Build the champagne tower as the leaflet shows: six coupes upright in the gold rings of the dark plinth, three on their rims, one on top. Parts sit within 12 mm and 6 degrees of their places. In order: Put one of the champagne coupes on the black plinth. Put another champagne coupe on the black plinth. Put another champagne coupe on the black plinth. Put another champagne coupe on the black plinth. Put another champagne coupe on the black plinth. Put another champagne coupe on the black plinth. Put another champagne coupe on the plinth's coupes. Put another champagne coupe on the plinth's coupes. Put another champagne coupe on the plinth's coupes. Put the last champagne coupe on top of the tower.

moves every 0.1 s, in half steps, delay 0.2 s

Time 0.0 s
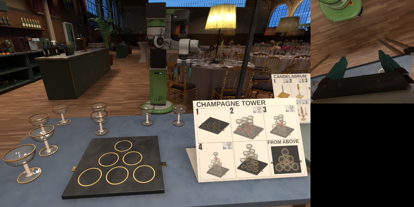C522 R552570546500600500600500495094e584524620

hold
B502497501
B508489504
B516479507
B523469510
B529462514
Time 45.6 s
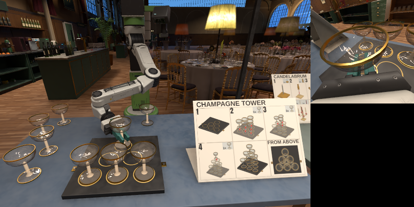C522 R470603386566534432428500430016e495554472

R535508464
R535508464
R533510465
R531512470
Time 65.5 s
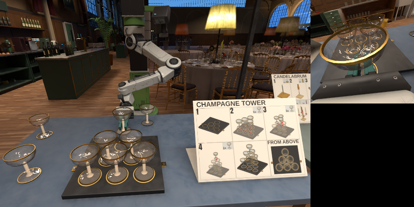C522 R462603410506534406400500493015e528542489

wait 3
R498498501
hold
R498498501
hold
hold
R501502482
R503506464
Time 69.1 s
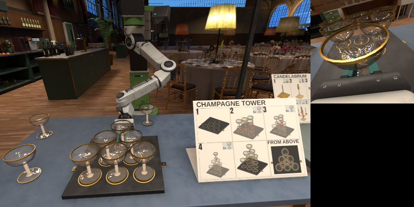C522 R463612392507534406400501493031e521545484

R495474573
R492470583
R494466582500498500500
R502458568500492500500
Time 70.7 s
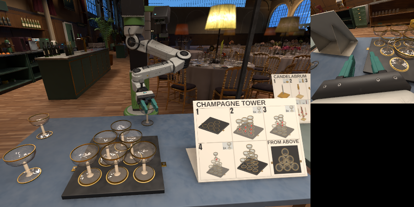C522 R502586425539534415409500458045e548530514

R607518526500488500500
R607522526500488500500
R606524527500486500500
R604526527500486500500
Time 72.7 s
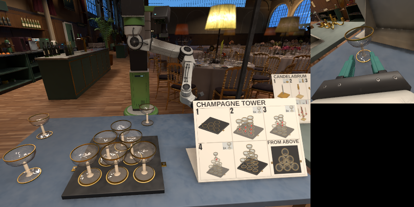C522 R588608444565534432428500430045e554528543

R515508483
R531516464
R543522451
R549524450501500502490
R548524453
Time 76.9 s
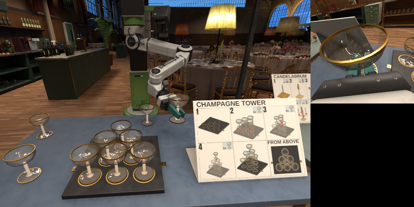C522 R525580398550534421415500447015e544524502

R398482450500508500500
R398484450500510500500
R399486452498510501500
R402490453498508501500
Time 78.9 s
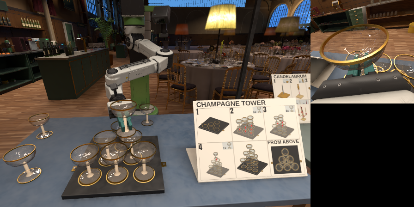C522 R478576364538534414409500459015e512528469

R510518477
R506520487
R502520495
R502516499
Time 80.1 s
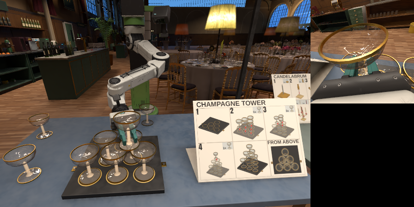C522 R480583358538534414409499459032e508532468

hold
R494494513500500500514
R486486529
R477478550e523486510
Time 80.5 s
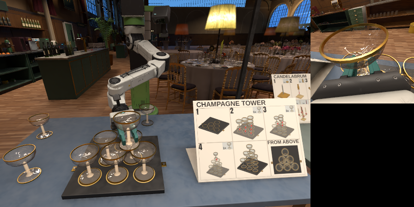C522 R480583359538534414409499459032e509532468

R470474564
R467472574
R467472574
R464476560500502500500
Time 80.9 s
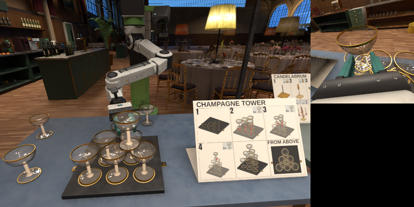C522 R474578371538534414409499460046e514529471

R459482542500506500500
R442490521502514499500
R427496506502520499500
R417500497500524500500
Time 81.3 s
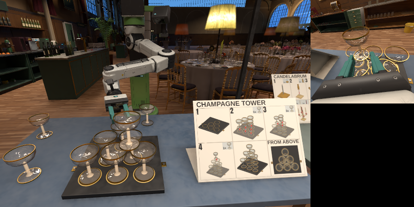C522 R466574380533534412407499464046e515528472

R421500495500524500500
R432500497500522500500
R449498497500516500500
R471500499500510500500
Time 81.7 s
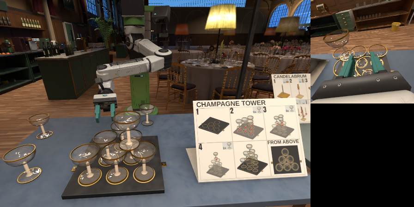C522 R450574380519534408402500480046e511527468

hold
R500500500
hold
hold
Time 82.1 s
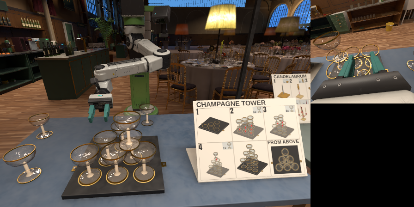C522 R446574380515534407401500484046e510527468

B501497500
B503487500
B505473500
B507461500
B509453500
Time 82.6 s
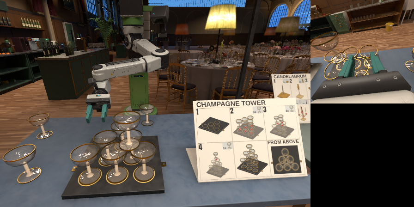C522 R440574378514534407401500485046e504527466

B510446500
B511442500
B511443500
B510448500
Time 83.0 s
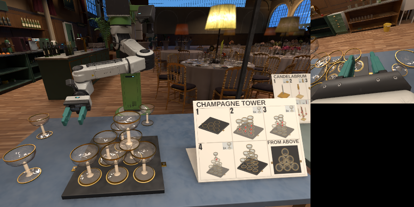C522 R417574372514534407401500485046e481527460

B508456500
B506466500
B504479500
hold
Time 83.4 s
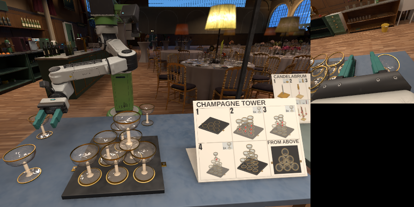C522 R398574367515534407401500484046e462527455

hold
hold
hold
hold
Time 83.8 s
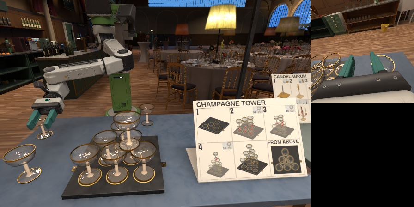C522 R396574366515534407401500484046e460527455

hold
hold
R494512507500504500500 B500500500
R486526514500508500500
R477542524500512500500
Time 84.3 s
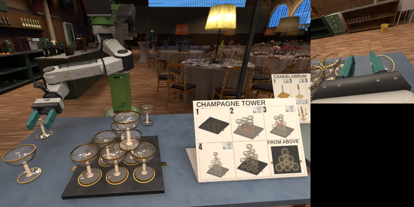C522 R396575367514534407401500485046e460528455

R471552531500514500500
R466568538500518500500
R462578539500520500500
R464580528500520500500
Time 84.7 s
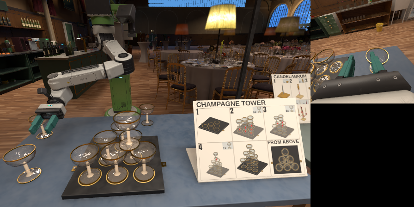C522 R390586373504534406400500495046e460534457

R466574512500518500500
R473564498500514500500
R478554489500510500500
R488538486
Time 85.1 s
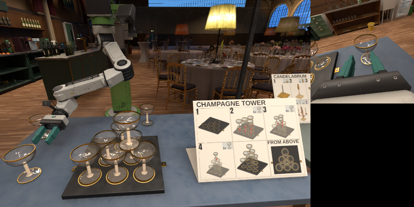C522 R383602376493534406400500508046e457542459

R491528488500504500500
hold
R499504498
hold
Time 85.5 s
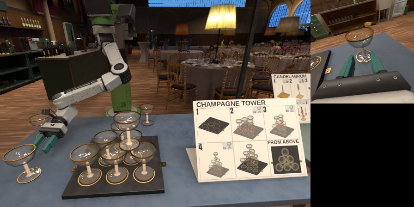C522 R381608374490534407401500511046e454545459

hold
R498504484
R497510467
R495518450
R492520443
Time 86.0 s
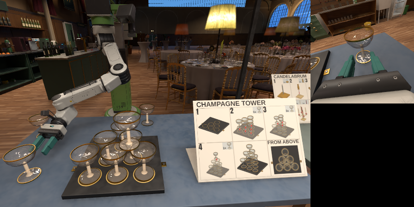C522 R381609370490534407401500511046e452545458

R492520443
R494518447500500500490
R497516454
R498512462500500500481
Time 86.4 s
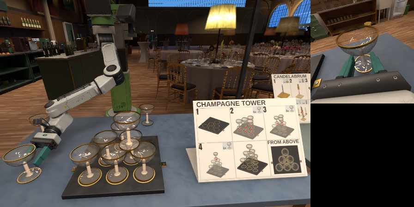C522 R379614358490534407401500511046e443547454

R498510473
R496506480
R498504490
hold
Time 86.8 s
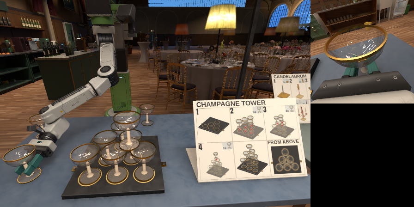C522 R379616352490534407401500511027e437547453

hold
R503498501500500500473
hold
R500500500
hold
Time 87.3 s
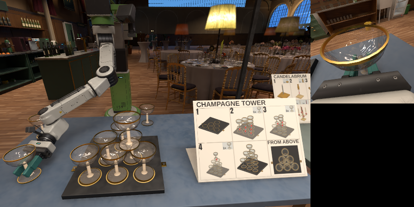C522 R379616351490534407401500511027e437547453

hold
hold
hold
hold
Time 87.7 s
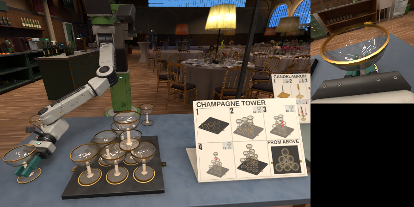C522 R379616351490534407401500511016e436547453

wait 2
R500482500
R503462501
R512440502500498500500
R522430506500496500500
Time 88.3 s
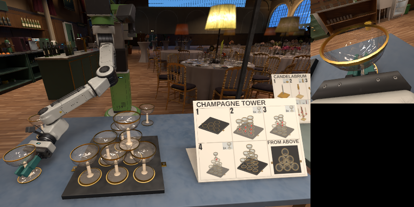C522 R379614352490534407401500511015e438545452

R546428514500492500500
R569432522500490500500e571452510
R586438526500488500500
R593442527500486500500
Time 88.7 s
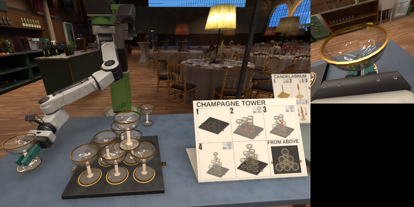C522 R386600354493534406400500507015e450536453

R595446528500486500500
R597446528499486498500
R597448528500486500500
R598448530498486501500
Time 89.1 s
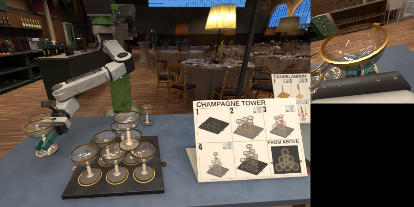C522 R405589360502534406400500498015e466528459

R598450530498486501500
R600454529500486500500
R597464528500486500500
R595474527500486500500
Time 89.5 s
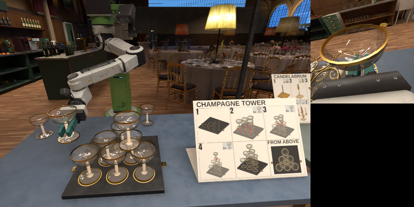C522 R425578366511534407401500488015e480520468

R583486525500488500500
R573492520500490500500e535514549
R552498516500494500500e525522540
R536500509500496500500e515516526
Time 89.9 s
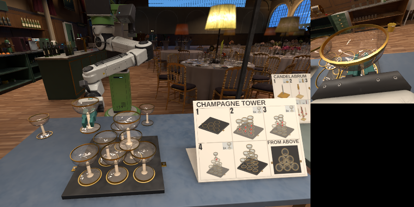C522 R444574371520534408402500479015e488518478

R517498504499498498500e506502510
hold
hold
R500500500
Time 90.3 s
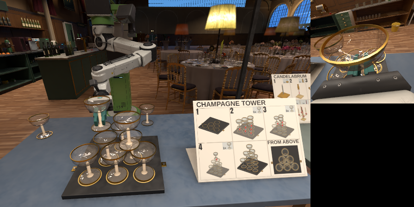C522 R450574373522534409403500476015e491520482

hold
R503500492
R507504475
R510506460
R512508450
